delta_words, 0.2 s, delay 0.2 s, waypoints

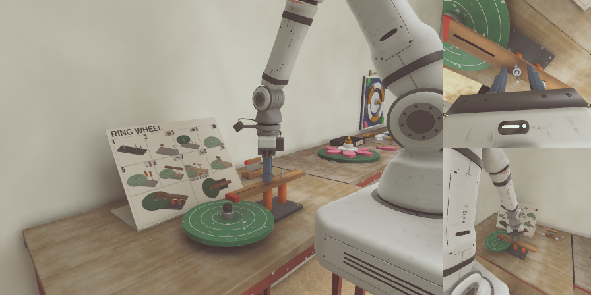R 127 253 792, -1 100 0, 23 1 97, 40. Base. Camera 370, -1 20 98, 100 3 0

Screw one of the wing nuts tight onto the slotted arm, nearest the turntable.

R left 15 up 5 away 20 tipaway 0 B500500500
